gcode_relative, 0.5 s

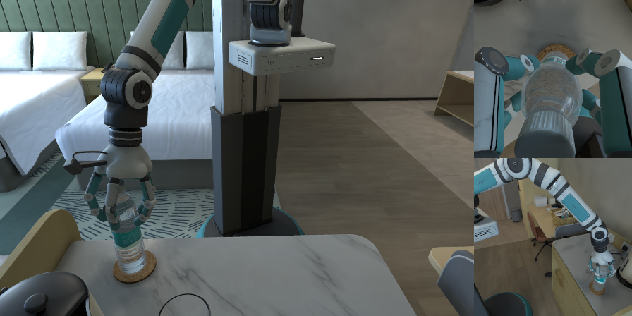R 509 -578 963, 17 -22 -96, -87 43 -25, 57, tips 0 -36 147, 33 -10 146, 22 29 146, -22 31 146, -34 -10 146. Camera 1043 -572 1362, -79 37 -48, 42 91 0

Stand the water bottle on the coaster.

G91 G1 X0.0 Y-0.5 Z-1.0 A0.0 B0.0 C0.0 S97.4
M100 (thumb) 0.0 -31.3 4.5
M100 (index) 35.8 -11.7 6.1
M100 (middle) 21.8 30.5 5.6
M100 (ring) -21.7 29.6 5.8
M100 (little) -35.2 -11.3 5.5
